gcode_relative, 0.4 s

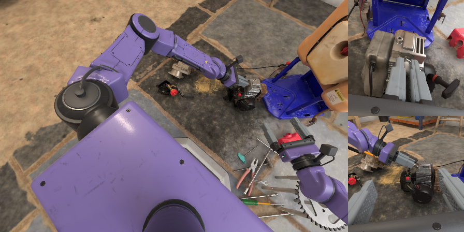R 478 -114 305, 60 77 -20, 80 -59 11, 94. L 651 87 181, 58 -66 -47, -73 -68 4, 9. Camera 92 40 807, 28 26 -92, 69 -73 0

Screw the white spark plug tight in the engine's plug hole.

T1 G91 G1 X0.0 Y0.1 Z0.0
T2 G91 G1 X0.0 Y0.1 Z0.0 A0.0 B0.0 C0.0 S24.1
